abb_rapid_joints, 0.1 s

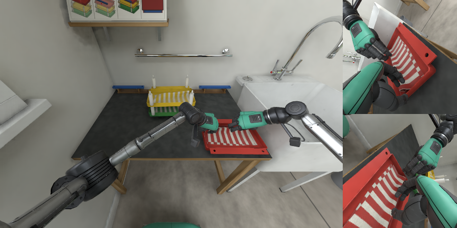R joints 26 56 -12 94 92 -71 -92, 531 -320 70, 43 1 -90, -1 100 1, 24, tips 15 27 125, 23 66 125, 6 66 125, -10 40 66, -21 39 60. L joints 57 2 -58 81 42 -60 -40, 531 -168 58, 42 -1 -91, 1 100 -1, 24, tips 15 -28 124, 24 -66 125, 6 -66 125, -10 -40 66, -21 -39 60. Torso joints 200. Base. Head 0 33. Camera 167 0 512, 73 0 -68, 0 -100 0
T_ROB_R: MoveAbsJ [26.1,55.6,-11.5,94.1,92.4,-70.8,-92.3], vmax, fine, tool0;
T_ROB_R: g_MoveTo 24.3;
T_ROB_R: Set_thumb [15.2,27.0,124.5];
T_ROB_R: Set_index [23.5,66.3,125.1];
T_ROB_R: Set_middle [6.2,66.2,124.9];
T_ROB_R: Set_ring [-9.8,40.3,66.0];
T_ROB_R: Set_little [-21.4,39.3,59.5];
T_ROB_L: MoveAbsJ [56.6,2.2,-58.5,81.1,42.4,-60.3,-39.8], vmax, fine, tool0;
T_ROB_L: g_MoveTo 23.6;
T_ROB_L: Set_thumb [15.1,-27.6,124.4];
T_ROB_L: Set_index [23.7,-66.4,125.3];
T_ROB_L: Set_middle [6.5,-66.0,125.1];
T_ROB_L: Set_ring [-9.8,-40.0,66.2];
T_ROB_L: Set_little [-21.5,-38.9,59.9];
Set_torso [200.3];
Set_base [0.0,0.0,0.0];
Set_head [0.1,32.9];

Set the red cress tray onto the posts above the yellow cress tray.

T_ROB_R: MoveAbsJ [26.1,55.7,-11.5,94.2,92.4,-70.7,-92.3], vmax, fine, tool0;
T_ROB_R: Set_thumb [15.4,27.7,123.8];
T_ROB_R: Set_middle [6.2,66.3,124.9];
T_ROB_R: Set_ring [-9.8,40.3,66.1];
T_ROB_R: Set_little [-21.1,39.3,60.0];
T_ROB_L: MoveAbsJ [55.7,2.5,-58.8,80.3,42.2,-59.0,-40.5], vmax, fine, tool0;
T_ROB_L: g_MoveTo 23.3;
T_ROB_L: Set_thumb [15.3,-27.6,124.4];
T_ROB_L: Set_index [23.8,-66.1,125.3];
T_ROB_L: Set_middle [6.5,-66.0,124.6];
T_ROB_L: Set_ring [-9.8,-40.1,65.8];
T_ROB_L: Set_little [-21.2,-39.3,59.8];
Set_base [0.1,0.0,0.0];
